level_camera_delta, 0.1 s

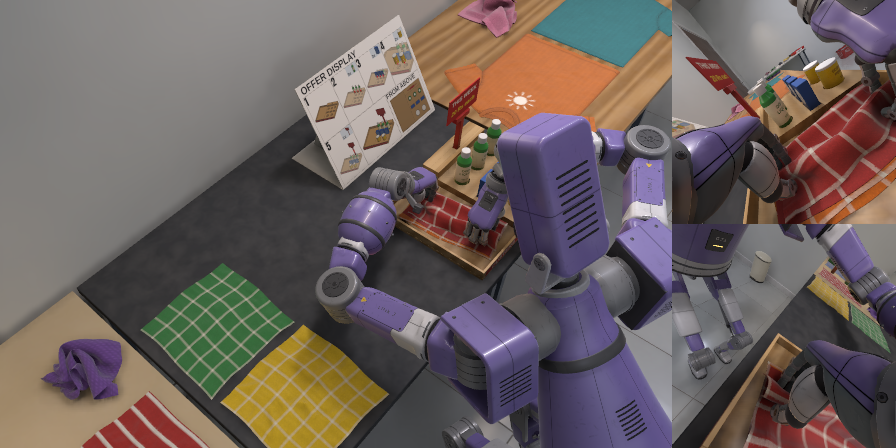R 331 1222 974, 12 98 14, -65 18 -74, 24, tips 15 26 124, 21 65 125, 4 65 125, -13 66 121. L 190 1226 1091, 13 98 15, -65 20 -74, 22, tips 15 -27 124, 21 -63 126, 4 -65 125, -13 -66 122. Base. Camera 1256, -2 77 64, 100 3 0

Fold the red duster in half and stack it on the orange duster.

R502501504496500504493t500503500i500495500m500495500r500496500 L500500499495500505492t500496500i500507500m500505500r500505500
